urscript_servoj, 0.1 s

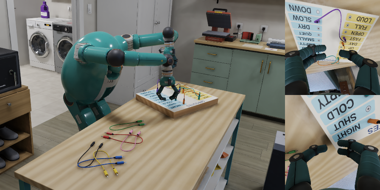R joints 115 50 -83 85 93 -80 17, 588 -93 95, 12 1 -99, 71 70 9, 22, tips 0 -20 129, 12 19 131, -12 19 130. L joints 109 66 -56 114 95 -101 -33, 480 155 209, 16 1 -99, 27 96 5, 29, tips 0 24 130, 12 -22 130, -12 -22 130. Torso joints 396. Base. Camera 1202 -1532 705, -45 82 -35, 87 50 6
servoj([2.0130, 0.8647, -1.4551, 1.4832, 1.6193, -1.3935, 0.2900]) # right
rq_move(210) # right
set_thumb([0.000, -0.020, 0.129]) # right
set_index([0.012, 0.019, 0.131]) # right
set_middle([-0.012, 0.019, 0.130]) # right
servoj([1.9062, 1.1511, -0.9860, 1.9824, 1.6590, -1.7687, -0.5679]) # left
rq_move(196) # left
set_thumb([0.000, 0.024, 0.130]) # left
set_index([0.012, -0.022, 0.130]) # left
set_middle([-0.012, -0.022, 0.130]) # left
set_torso([0.396])
set_base([0.000, 0.000, 0.0000])

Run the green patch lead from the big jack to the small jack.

servoj([1.9887, 0.9637, -1.4657, 1.5915, 1.6134, -1.3873, 0.6105]) # right
set_thumb([0.000, -0.021, 0.130]) # right
servoj([1.9864, 1.1067, -0.9951, 2.0744, 1.6776, -1.7711, -0.2356]) # left
set_thumb([0.000, 0.023, 0.130]) # left
set_middle([-0.012, -0.023, 0.130]) # left
